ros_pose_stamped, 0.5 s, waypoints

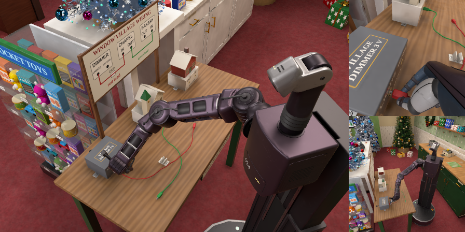R 504 -383 45, 48 -21 -85, -79 -54 -31, 2, tips 12 28 104, 13 47 106, 5 38 53, -9 36 47, -18 35 43. Base. Camera 487 398 1189, -20 -65 -73, -95 30 0
pose: {position: {x: 0.5043, y: -0.3833, z: 0.0447}, orientation: {x: -0.834, y: 0.481, z: -0.269, w: 0.031}}
gripper: {position: 0.0020}
thumb: {thumb_x: 0.0122, thumb_y: 0.0275, thumb_z: 0.1040}
index: {index_x: 0.0134, index_y: 0.0466, index_z: 0.1057}
middle: {middle_x: 0.0051, middle_y: 0.0376, middle_z: 0.0529}
ring: {ring_x: -0.0089, ring_y: 0.0361, ring_z: 0.0468}
little: {little_x: -0.0183, little_y: 0.0349, little_z: 0.0429}
base: {forward: 0.0000, left: 0.0000, turn_left: 0.000}

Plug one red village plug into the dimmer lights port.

pose: {position: {x: 0.5079, y: -0.3888, z: 0.0455}, orientation: {x: -0.837, y: 0.474, z: -0.271, w: 0.030}}
gripper: {position: 0.0000}
thumb: {thumb_x: 0.0192, thumb_y: 0.0539, thumb_z: 0.0922}
index: {index_x: 0.0197, index_y: 0.0199, index_z: 0.0919}
middle: {middle_x: 0.0050, middle_y: 0.0372, middle_z: 0.0531}
ring: {ring_x: -0.0091, ring_y: 0.0364, ring_z: 0.0464}
little: {little_x: -0.0177, little_y: 0.0342, little_z: 0.0437}
base: {forward: 0.0001, left: 0.0001, turn_left: 0.000}
